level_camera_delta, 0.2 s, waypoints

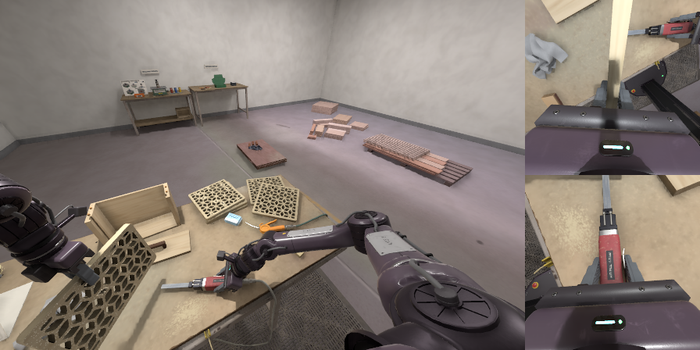R -163 711 311, -65 76 -4, -6 0 100, 42. L -430 455 208, 11 99 -1, 99 -11 -11, 18. Base. Camera 730, 0 57 82, 100 0 0

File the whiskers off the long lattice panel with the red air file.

R500500500500499500490 L500499500500500500482 B500500500
